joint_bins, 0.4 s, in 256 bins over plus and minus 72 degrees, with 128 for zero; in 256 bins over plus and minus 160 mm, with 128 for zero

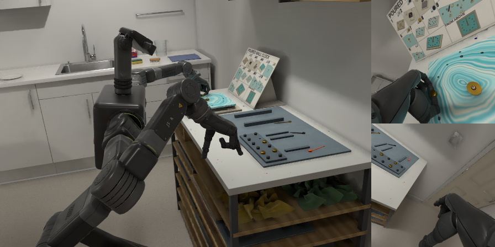R joints 129 91 -82 135 92 -92 44, 339 -337 187, 0 0 -100, 100 0 0, 65, tips 15 -9 124, 15 99 126, 7 44 74, -10 40 66, -21 39 60. L joints 94 92 -85 65 87 -54 5, 414 748 36, 1 0 -100, -86 -51 0, 6, tips 18 -32 107, 19 -60 108, 6 -45 62, -10 -43 56, -22 -42 51. Torso joints 208. Base. Camera 181 -1267 645, 5 93 -36, 99 -9 -7

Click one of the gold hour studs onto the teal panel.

128 128 128 128 128 128 128 172 128 128 128 128 128 128 128 128 128 128 128 128 128 128 128 128 128 128 128 128 128 128 23 127 134 130 127 121 131 128 128 128 128 128 128 128 128 128 128 128 128 128
